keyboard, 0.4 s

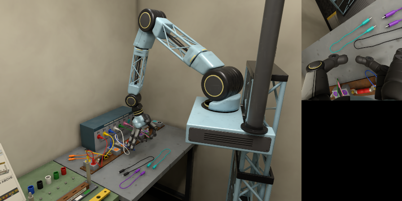R -5 715 1342, 34 94 -9, -86 27 -43, 19, tips 0 -22 158, 30 125 157, 0 20 160, -30 125 157. Base. Camera 832, 0 32 95, 100 -1 0

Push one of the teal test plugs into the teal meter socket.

> d2 f8 s27 k13 q37 j8
